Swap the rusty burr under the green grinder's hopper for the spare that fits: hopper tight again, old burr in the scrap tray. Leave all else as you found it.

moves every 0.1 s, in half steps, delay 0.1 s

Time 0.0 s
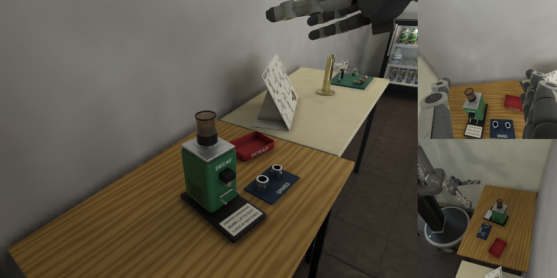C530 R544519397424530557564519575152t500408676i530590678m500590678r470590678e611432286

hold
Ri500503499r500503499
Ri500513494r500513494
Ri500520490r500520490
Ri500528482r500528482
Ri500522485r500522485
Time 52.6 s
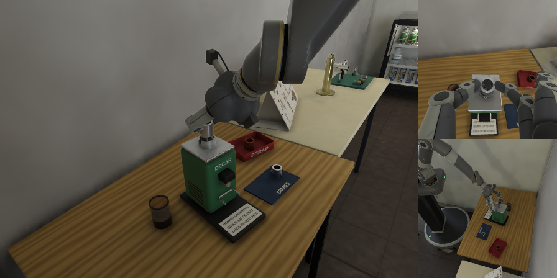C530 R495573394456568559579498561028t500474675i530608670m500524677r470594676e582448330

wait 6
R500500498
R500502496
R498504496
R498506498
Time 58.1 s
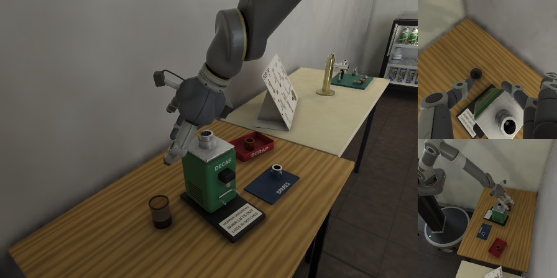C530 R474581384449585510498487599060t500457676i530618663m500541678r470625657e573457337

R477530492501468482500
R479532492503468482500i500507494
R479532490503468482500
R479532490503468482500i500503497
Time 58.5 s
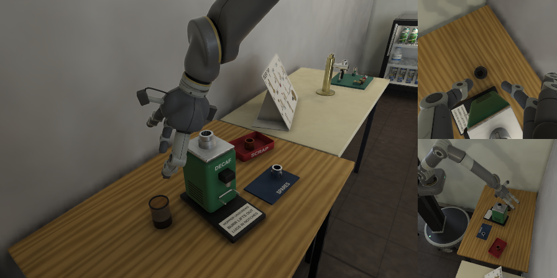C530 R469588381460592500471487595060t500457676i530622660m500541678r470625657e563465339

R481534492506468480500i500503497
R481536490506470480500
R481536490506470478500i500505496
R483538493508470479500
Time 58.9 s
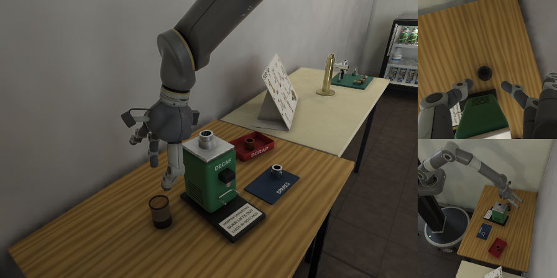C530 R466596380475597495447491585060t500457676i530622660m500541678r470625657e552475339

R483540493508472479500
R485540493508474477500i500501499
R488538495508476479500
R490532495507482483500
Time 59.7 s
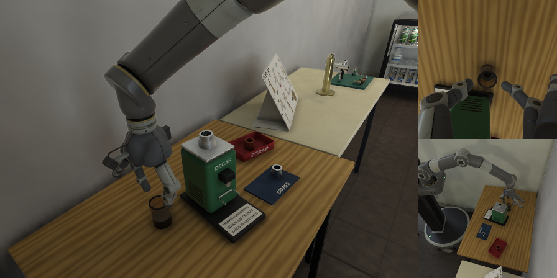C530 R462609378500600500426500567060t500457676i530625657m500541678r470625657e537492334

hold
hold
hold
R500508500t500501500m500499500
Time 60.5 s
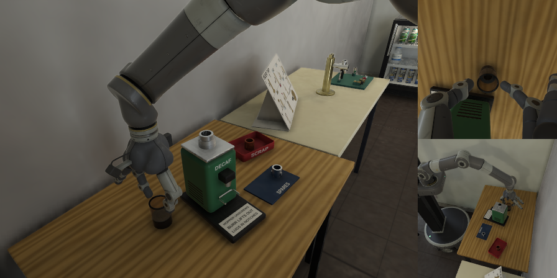C530 R462616378500600500425500567057t500458676i530623658m500539678r470623658e535497336

R500530500
R500518498r500501500
R500512500
hold
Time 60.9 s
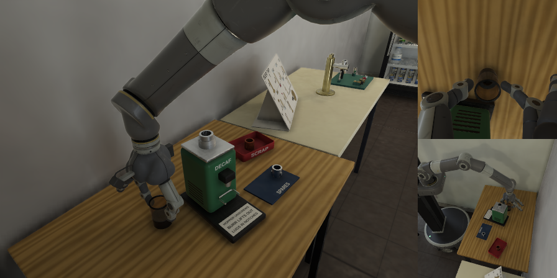C530 R462621378500600500425500566058t500458676i530625656m500539678r470625656e535500336

hold
Rt500504500m500496500
Rt500512500m500488500
Rt500507499i500497503m500489498r500498501
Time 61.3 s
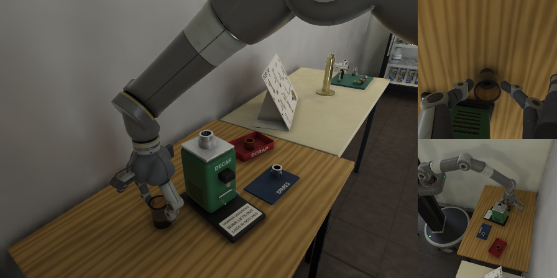C530 R462621378500600500425500567051t500461676i530625656m500536678r470625657e535500336

Rt500502500i500499500m500498500r500499500
Rt500507498i500498502m500490497r500499501
Rt500519495i500496503m500474492r500495504
Rt500529490i500495504m500459483r500493506
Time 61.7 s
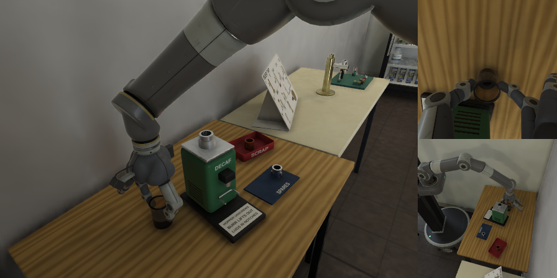C530 R462621378500600500425500567043t500465676i530621660m500532677r470623658e535500336

Rt500530489i500492506m500457481r500492506
Rt500530489i500493505m500456481r500492506
Ri500496503r500492506
Ri500499501r500492505
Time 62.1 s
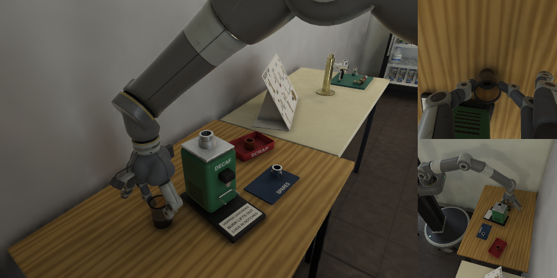C530 R462622378500600500425500567041t500466675i530608670m500531677r470613666e535500336

Rr500492505
Rr500492505
R500498500r500492505
R500486500i500499500r500492505
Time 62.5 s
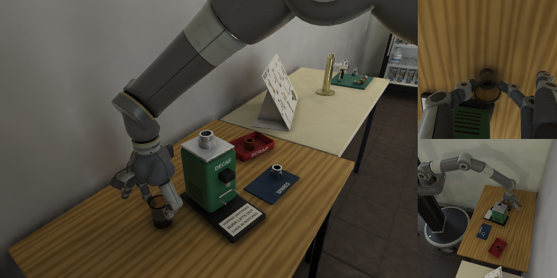C530 R462621378500600500425500567041t500466675i530609670m500531677r470604672e535500336

R500472500500498500500
R500460500500486500500
R502454500500474498500i500495503
R502446502500466498500i500493504
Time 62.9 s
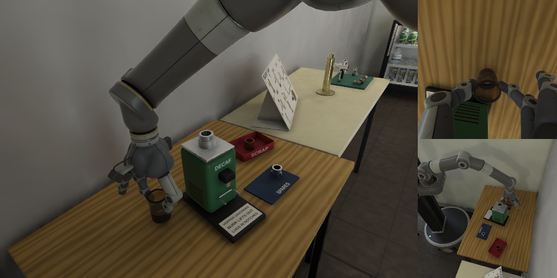C530 R462614378500600500419500558041t500466675i530607671m500531677r470598675e536495336

R504440502500464500500
R506438502500462500500
R506440502500462500500i500497501
R508442503500464500500
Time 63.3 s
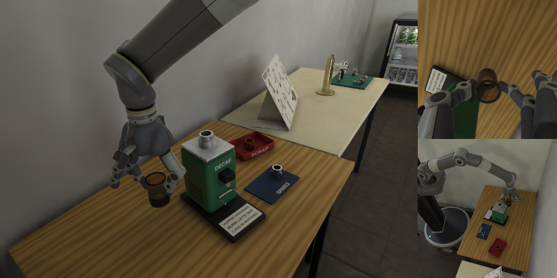C530 R463600379500600500405499533041t500466675i530600674m500531677r470598676e541487336

R509440507500464500500i500497501
R513440507498462498500i500496501
R513442507498462498500
R517444509500464500500
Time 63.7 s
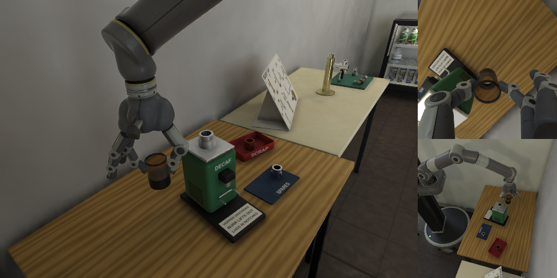C530 R466587380500600500400500504041t500466675i530595676m500531677r470598676e546480336

R519444510500464500500
R521444512500464498500
R523446512500462498500
R527450514500462500500
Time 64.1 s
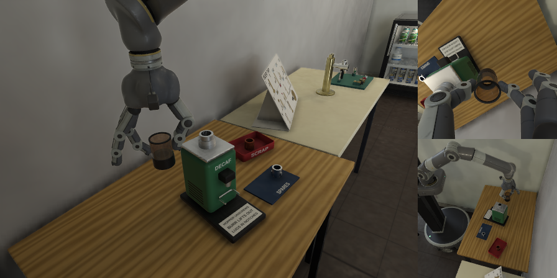C530 R470575382500600500403500475041t500466675i530595676m500531677r470598676e552473337

R531450519500464500500
R535454519500464500500
R537460519500462498500
R542464521498462498500
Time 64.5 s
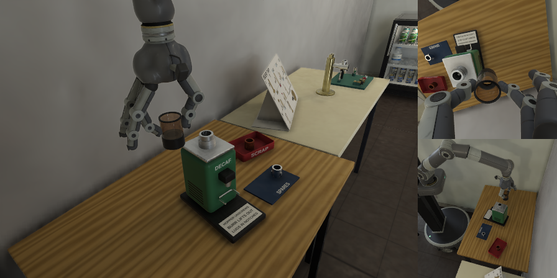C530 R478565386500600501415500448041t500466675i530595676m500531677r470598676e559467337

R544468526498464500500
R548478528500464500500
R550488526500464500500
R548506524500462498500
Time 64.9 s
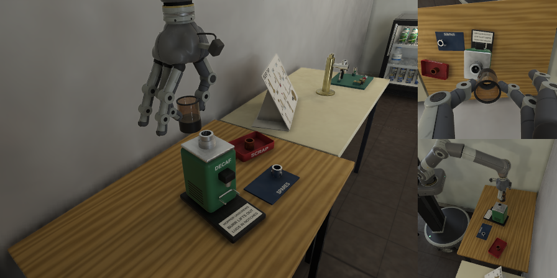C530 R488560392500600500433500426041t500466675i530595676m500531677r470598676e567462339

R542522523500464498500
R527532514500476500500
R510534505500486500500
R500524500
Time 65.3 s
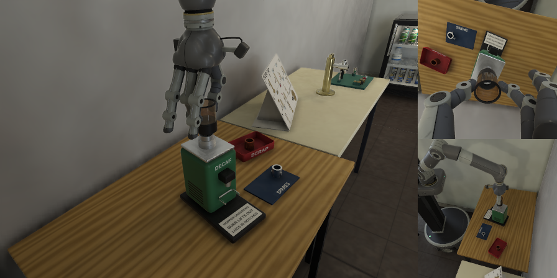C530 R495566395500600500449500414041t500466675i530595676m500531677r470598676e571463342

R500514500
R502504500500500500500
hold
hold
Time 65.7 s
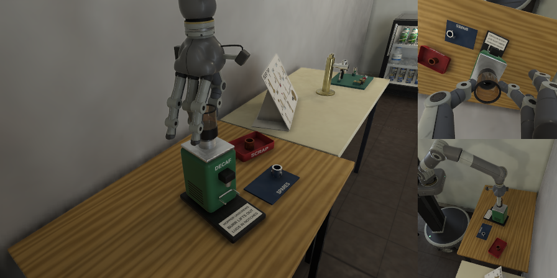C530 R495568395500600500450500414041t500466675i530595676m500531677r470598676e570463343

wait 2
R500500500
R498502500
R498504500
R500506500e503504508
R500508500
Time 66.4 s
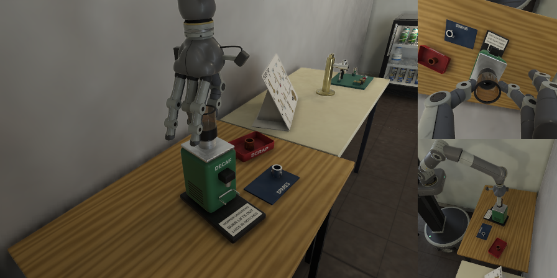C530 R494569395500600500450500414041t500466675i530595676m500531677r470598676e570464344

R502508500
R500508500
R500508500
R500512500
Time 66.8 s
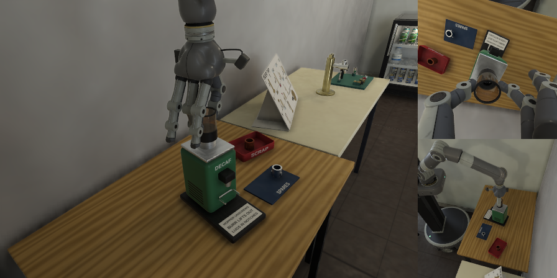C530 R495570395500600500450500414041t500466675i530595676m500531677r470598676e570464344

R500500500
hold
hold
hold
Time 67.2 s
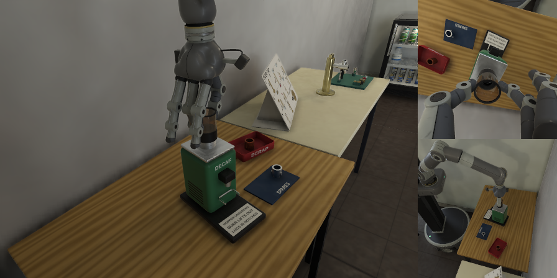C530 R495570395500600500450500414041t500466675i530595676m500531677r470598676e571464344

hold
hold
R500500500500508500500
R500502500500524500500
R500504500500542500500
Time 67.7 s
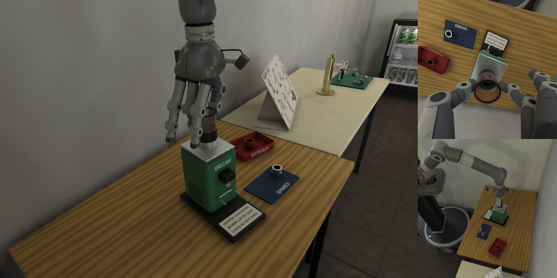C530 R495570395500600500445500416041t500466675i530595676m500531677r470598676e570464344

R500504500500556500500
R500502500500562500500
R502500498500564500500
R502502498500566498500
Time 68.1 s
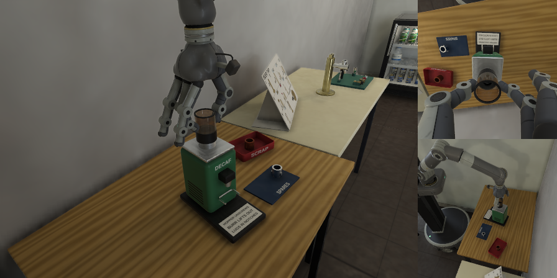C530 R494571395499600500415499447041t500467675i530595676m500532677r470598676e568463341

R502504500500566498500
R502506500500564500500
R502506500500564500500
R502506500500566498500
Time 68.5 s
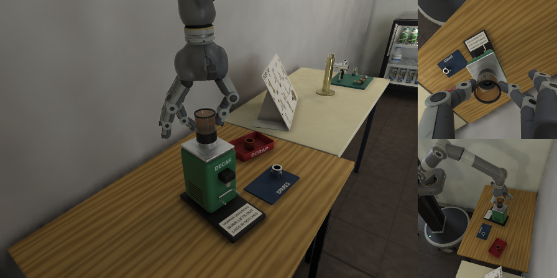C530 R494571395499600500400499494041t500467675i530595676m500532677r470598676e565463339

R502504500500566498500
R502504500500564500500
R502506500500566500500
R502504500500566498500
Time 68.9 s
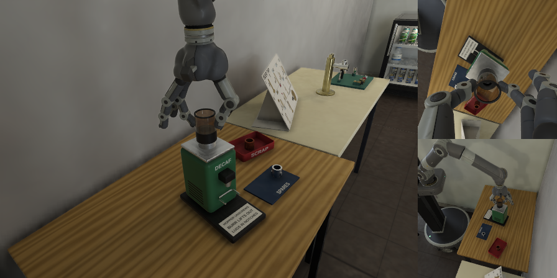C530 R494571395499600500410499543041t500467675i530595676m500532677r470598676e563462336

R502504500500564498500
R502504500500564500500
R502506500498566500500
R502506500498566500500
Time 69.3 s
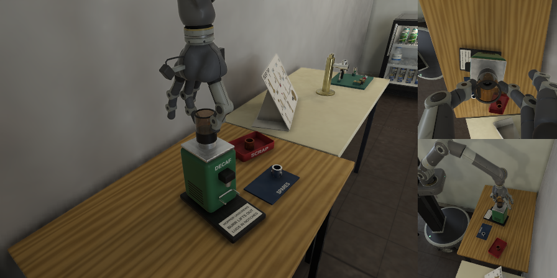C530 R494571395499600500442499581041t500467675i530595676m500532677r470598676e560462333

R502504500500566498500
R502504500500566498500
R502506500498564500500
R502506500498564500500
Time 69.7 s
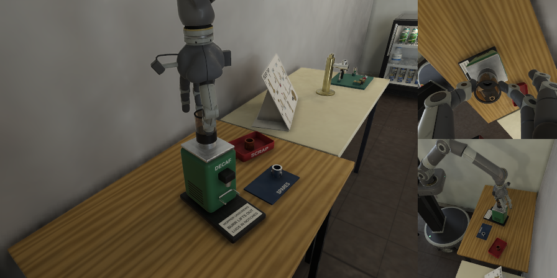C530 R494571395500600500489500599041t500467675i530595676m500532677r470598676e557463330

R502504500500566498500
R502504500500566498500
R504504500498564500500
R504506500498564500500
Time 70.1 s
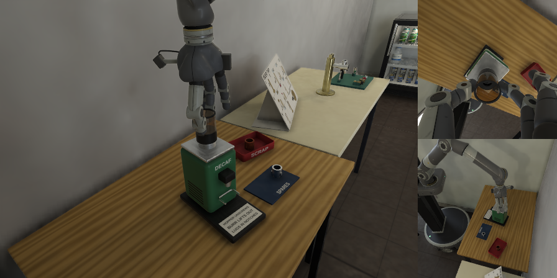C530 R494571396500600500538500592041t500467675i530595676m500532677r470598676e554463327

R504506500500566500500
R504504500500566500500
R504504500498566500500
R504506500498564500500
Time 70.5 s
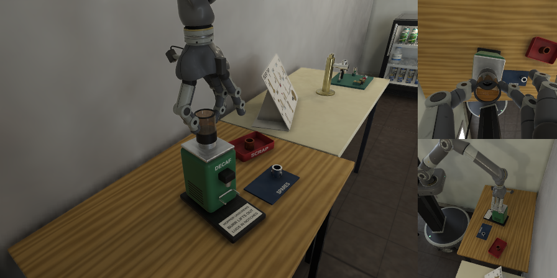C530 R494571396500600500578500562041t500467675i530595676m500531677r470598676e550464324

R504506500500564500500
R504504500500566500500
R504504500498566500500
R504504500498566500500
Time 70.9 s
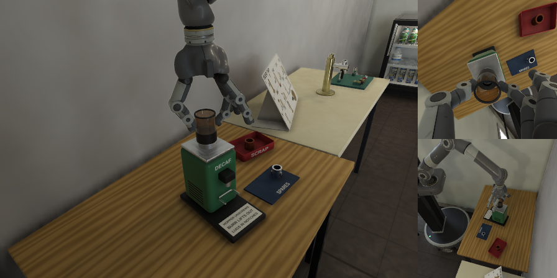C530 R494571396500600500599500517041t500467675i530595676m500531677r470598676e547466321

R504504498500566500500
R504504498500564500500
R504504498500564500500
R504506498500566500500
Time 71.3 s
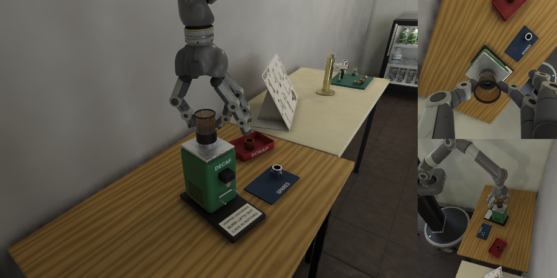C530 R494571396500600500595500467041t500466675i530595676m500531677r470598676e544467317

R504504498500566500500
R504504500500564500500
R502504500500564500500
R502504498500566500500
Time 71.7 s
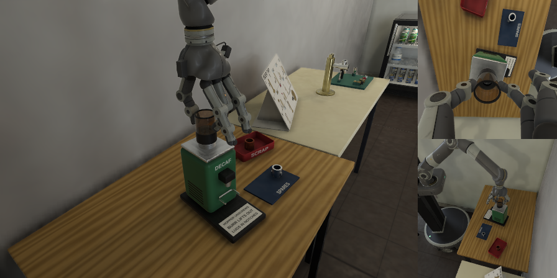C530 R494571396500600500567500426041t500466675i530595676m500531677r470598676e540470314

R502504498500566500500
R502506498500556500500
R502504500500530500500
hold
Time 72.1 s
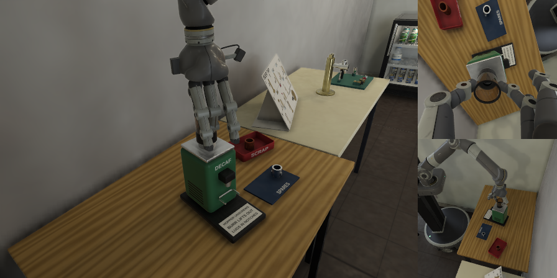C530 R494571396500600500529500404041t500466675i530595676m500531677r470598676e537473311

R502504500500502500500
hold
hold
R502502498t500519494m500470489
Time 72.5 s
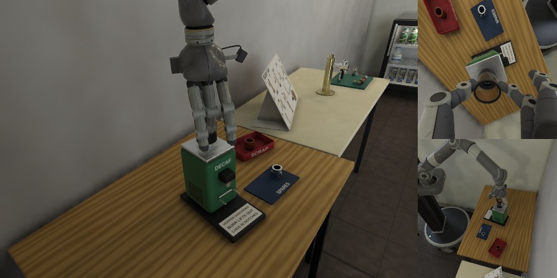C530 R494571396499600500527500404041t500466675i530595676m500531677r470598676e537473311

R502500498500494498500t500505499m500492499
R502500498500476498500t500499500m500501500
R502502498500454500500t500498500m500502500
R502502500500426500500t500497500m500503500
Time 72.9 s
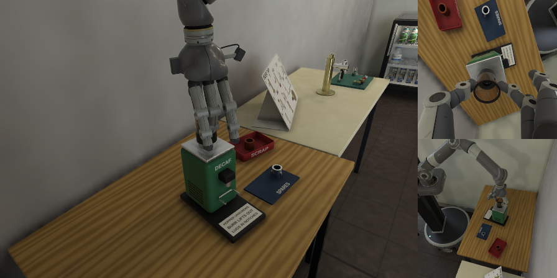C530 R494571395500600500544500410046t500463676i530595676m500533678r470598676e538472312

R502500500500404500500m500503500
R498500498500396502500i500502499m500503500r500502499
R498500498500396502500m500502500
R500500500500398500500
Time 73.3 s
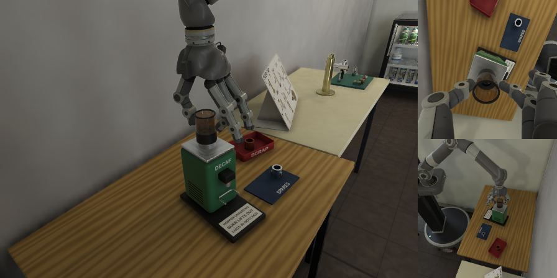C530 R495571395500600500594500466051t500461676i530596675m500536678r470599675e544467317

R500498502500398500500
R500498500500396500500
R500498500500396500500i500504498r500503498
R500500500498396500500i500510495r500508495
